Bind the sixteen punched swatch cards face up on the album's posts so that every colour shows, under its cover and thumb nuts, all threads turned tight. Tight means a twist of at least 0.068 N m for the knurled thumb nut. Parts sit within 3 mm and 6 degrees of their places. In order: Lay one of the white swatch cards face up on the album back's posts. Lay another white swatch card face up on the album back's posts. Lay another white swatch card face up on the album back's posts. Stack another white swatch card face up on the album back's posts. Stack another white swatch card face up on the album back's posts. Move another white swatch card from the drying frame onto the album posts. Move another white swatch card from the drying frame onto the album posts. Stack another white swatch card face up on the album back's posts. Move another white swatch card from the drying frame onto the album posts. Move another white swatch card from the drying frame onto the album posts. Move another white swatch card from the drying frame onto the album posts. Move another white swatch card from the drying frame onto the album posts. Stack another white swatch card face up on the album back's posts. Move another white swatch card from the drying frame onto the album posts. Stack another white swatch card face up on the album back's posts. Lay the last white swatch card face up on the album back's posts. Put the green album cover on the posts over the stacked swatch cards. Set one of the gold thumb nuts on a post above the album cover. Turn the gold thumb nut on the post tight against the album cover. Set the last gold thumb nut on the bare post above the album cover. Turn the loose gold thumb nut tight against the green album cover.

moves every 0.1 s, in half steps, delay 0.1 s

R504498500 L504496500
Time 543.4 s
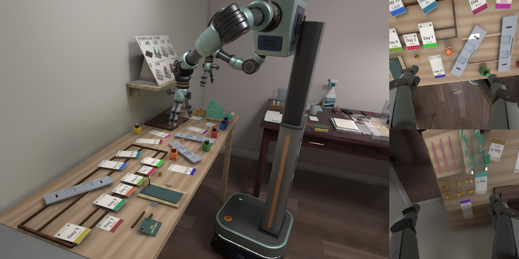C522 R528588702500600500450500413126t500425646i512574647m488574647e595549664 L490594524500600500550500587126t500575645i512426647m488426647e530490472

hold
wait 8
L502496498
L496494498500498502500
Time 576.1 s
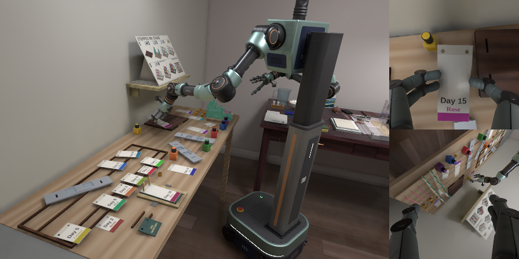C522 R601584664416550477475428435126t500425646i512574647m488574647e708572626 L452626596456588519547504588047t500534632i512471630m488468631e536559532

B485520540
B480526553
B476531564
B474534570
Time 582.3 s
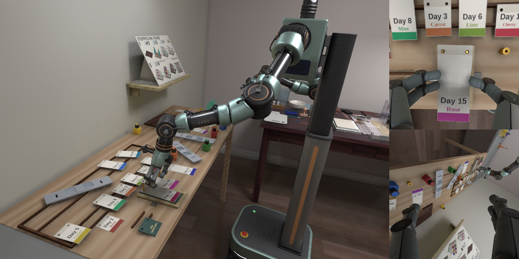C522 R571584606433550445504428430126t500425646i512574647m488574647e684572615 L472632452484599503539503592047t500534632i512471630m488468631e557548454

L504504501503500507500
L504510499507500509500
L502514498505500507500
L500512500
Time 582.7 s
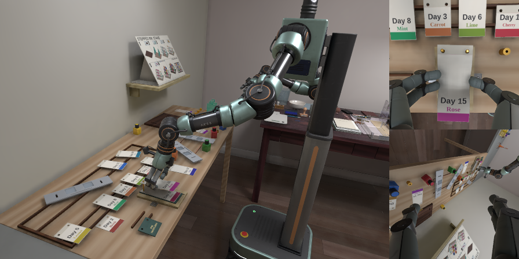C522 R571584606433550445504428430126t500425646i512574647m488574647e684572615 L472634451480598506539502592047t500534632i512471630m488468631e558549454

L502514502
L504514501
L504514503
L502512502
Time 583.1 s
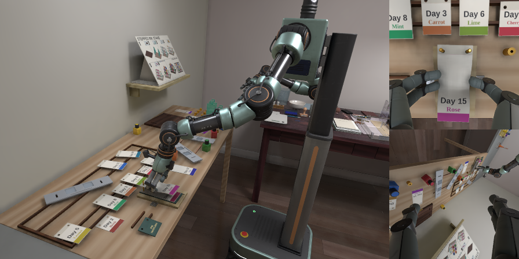C522 R571584606433550445504428430126t500425646i512574647m488574647e684572615 L472637452480598507539502592047t500534632i512471630m488468631e557550456

L502512500
L504512501
L504514501
L502512502m500502500
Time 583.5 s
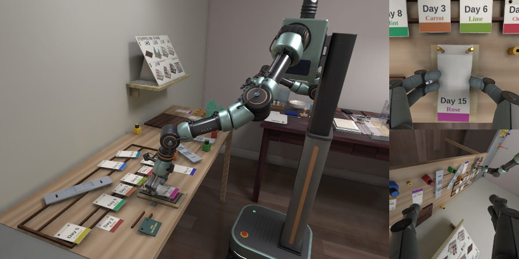C522 R571584606433550445504428430126t500425646i512574647m488574647e684572615 L472641452480598507539502592047t500534632i512471630m488468631e557552458

L500506500498500498500t500499500m500501500
L500498500497500493500t500501501i500499500m500499501
L502492500496498487500t500503503i500498500m500498503
L500488502495498481500t500503505i500496503m500497505
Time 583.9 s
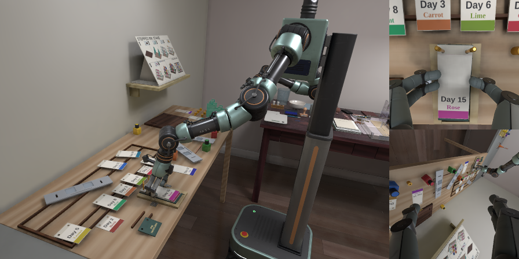C522 R571584606433550445504428430126t500425646i512574647m488574647e684572615 L472641452484599505539502592050t500535633i512470630m488467633e554553461

L500486502493498477500t500506508i500490512m500493510
L499486504491498477500t500505508i500493511m500496508
L501490504494498485500t500503505i500496508m500496506
L502492502497498493500t500502502i500497503m500498502
